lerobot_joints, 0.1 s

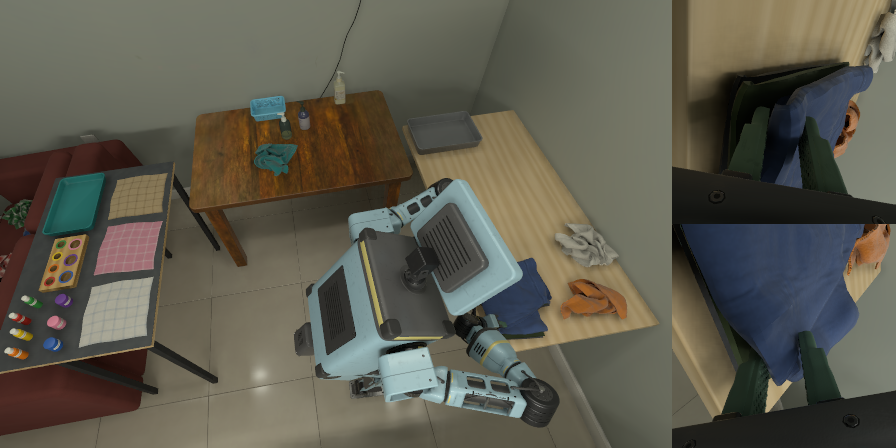R joints 124 25 -121 132 -160 91 31, 489 -96 852, 83 2 -56, 56 -2 83, 25. L joints 122 30 -119 134 19 -92 26, 490 119 852, 83 2 -56, 56 -1 83, 25. Torso joints 363. Base. Camera -143 -414 2207, 6 55 -83, 99 -16 -4
{"right_j1.pos": 124.0, "right_j2.pos": 25.3, "right_j3.pos": -120.6, "right_j4.pos": 132.3, "right_j5.pos": -159.6, "right_j6.pos": 91.2, "right_j7.pos": 31.4, "right_grip.pos": 23, "left_j1.pos": 122.1, "left_j2.pos": 29.6, "left_j3.pos": -118.9, "left_j4.pos": 133.6, "left_j5.pos": 19.4, "left_j6.pos": -92.5, "left_j7.pos": 26.4, "left_grip.pos": 23, "t1.pos": 362.8, "forward.pos": 0.0, "left.pos": 0.0, "turn_left.pos": 0.0}

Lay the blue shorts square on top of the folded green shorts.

{"right_j1.pos": 124.3, "right_j2.pos": 25.3, "right_j3.pos": -120.3, "right_j4.pos": 132.3, "right_j5.pos": -159.2, "right_j6.pos": 91.1, "right_j7.pos": 31.2, "right_grip.pos": 30, "left_j1.pos": 122.3, "left_j2.pos": 29.8, "left_j3.pos": -118.8, "left_j4.pos": 133.7, "left_j5.pos": 19.6, "left_j6.pos": -92.4, "left_j7.pos": 26.2, "left_grip.pos": 30, "t1.pos": 362.8, "forward.pos": 0.1, "left.pos": 0.0, "turn_left.pos": 0.0}
